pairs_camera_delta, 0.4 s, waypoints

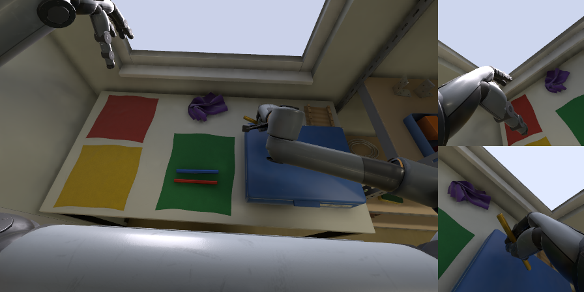R 148 -65 661, 1 44 90, 6 -89 44, 0, tips 17 42 122, 24 52 124, 6 51 123, -13 56 121. L -247 -242 457, 0 50 87, -5 86 -50, 96, tips 17 13 122, 29 -106 123, 6 -107 125, -18 -107 121. Base. Head 3 60. Camera 1472, 0 -50 -87

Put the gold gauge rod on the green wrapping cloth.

R: position x=-71 y=+50 z=-23 rotation rx=-0.5 ry=-0.2 rz=-0.4 thumb thumb_x=+1 thumb_y=+9 thumb_z=-4 index index_x=-1 index_y=-7 index_z=-3 middle middle_x=+0 middle_y=-1 middle_z=-1 ring ring_x=+0 ring_y=-2 ring_z=-1 | base forward=+0 left=+0 turn_left=+0.0
